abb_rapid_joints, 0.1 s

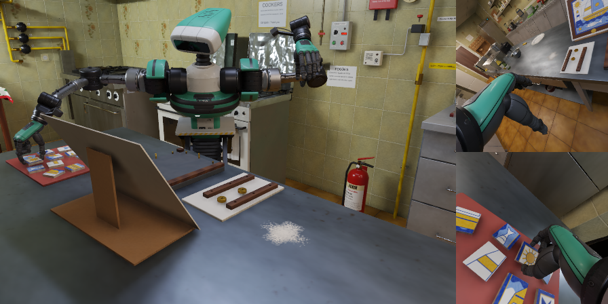R joints 84 102 -82 98 64 -55 50, 440 -621 31, 1 0 -100, 74 -67 1, 30, tips 15 13 124, 16 73 125, 6 44 72, -10 40 64, -21 39 57. L joints 103 99 -46 125 96 -88 29, 380 367 307, 16 0 -99, -99 0 -16, 96, tips 15 12 123, 21 -106 124, 4 -106 125, -13 -107 122, -28 -104 102. Torso joints 216. Base. Camera 1627 68 468, -94 2 -34, 3 100 -1
T_ROB_R: MoveAbsJ [83.8,101.9,-81.8,98.5,64.4,-55.0,49.6], vmax, fine, tool0;
T_ROB_R: g_MoveTo 30.4;
T_ROB_R: Set_thumb [15.2,12.9,124.3];
T_ROB_R: Set_index [15.5,72.8,125.5];
T_ROB_R: Set_middle [6.0,43.8,71.7];
T_ROB_R: Set_ring [-9.9,40.2,63.6];
T_ROB_R: Set_little [-21.3,39.3,57.2];
T_ROB_L: MoveAbsJ [102.6,98.6,-45.8,125.1,95.7,-88.4,28.9], vmax, fine, tool0;
T_ROB_L: g_MoveTo 96.0;
T_ROB_L: Set_thumb [15.0,12.0,123.1];
T_ROB_L: Set_index [21.1,-105.7,124.2];
T_ROB_L: Set_middle [4.0,-106.2,125.3];
T_ROB_L: Set_ring [-12.5,-106.9,121.5];
T_ROB_L: Set_little [-28.1,-104.4,102.2];
Set_torso [216.3];
Set_base [0.0,0.0,0.0];

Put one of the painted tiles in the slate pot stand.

T_ROB_R: MoveAbsJ [85.1,101.9,-78.1,101.1,64.6,-60.3,50.0], vmax, fine, tool0;
T_ROB_R: g_MoveTo 15.4;
T_ROB_R: Set_thumb [16.1,27.6,122.3];
T_ROB_R: Set_index [16.3,58.8,122.5];
T_ROB_R: Set_middle [6.0,43.8,68.6];
T_ROB_R: Set_ring [-10.0,40.3,61.6];
T_ROB_R: Set_little [-20.3,40.3,55.2];
T_ROB_L: MoveAbsJ [102.5,98.7,-45.9,125.1,95.7,-88.3,28.8], vmax, fine, tool0;
Set_base [-0.1,-0.2,0.0];
